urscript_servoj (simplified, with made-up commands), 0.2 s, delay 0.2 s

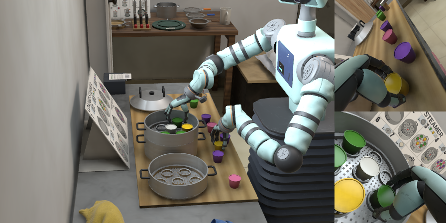R joints 60 23 -57 98 62 -117 117, 503 -13 124, 0 0 -100, 99 -12 0, 49, tips 13 7 105, 18 69 106, 3 68 106. L joints 30 41 -51 123 65 -75 22, 337 54 43, 0 0 -100, -38 92 0, 38, tips 12 -13 105, 18 -64 106, 3 -63 105. Torso joints 283. Base. Camera 704 1670 999, -8 -89 -44, -100 9 1
right: servoj([1.0457, 0.3954, -0.9956, 1.7147, 1.0807, -2.0492, 2.0367])
right: rq_move(100)
right: set_thumb([0.013, 0.007, 0.105])
right: set_index([0.018, 0.069, 0.106])
right: set_middle([0.003, 0.068, 0.106])
left: servoj([0.5187, 0.7087, -0.8893, 2.1411, 1.1308, -1.3007, 0.3844])
left: rq_move(136)
left: set_thumb([0.012, -0.013, 0.105])
left: set_index([0.018, -0.064, 0.106])
left: set_middle([0.003, -0.063, 0.105])
set_torso([0.283])
set_base([0.000, 0.000, 0.0000])

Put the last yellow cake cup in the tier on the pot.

right: servoj([1.0522, 0.5180, -0.8999, 1.8899, 1.2297, -2.1176, 1.9622])
right: rq_move(76)
right: set_thumb([0.013, 0.005, 0.105])
right: set_index([0.018, 0.075, 0.106])
right: set_middle([0.003, 0.074, 0.106])
left: servoj([0.5660, 0.7276, -0.8765, 2.1979, 1.1852, -1.3635, 0.4598])
left: rq_move(191)
left: set_thumb([0.013, -0.026, 0.103])
left: set_index([0.017, -0.056, 0.104])
left: set_middle([0.003, -0.059, 0.105])
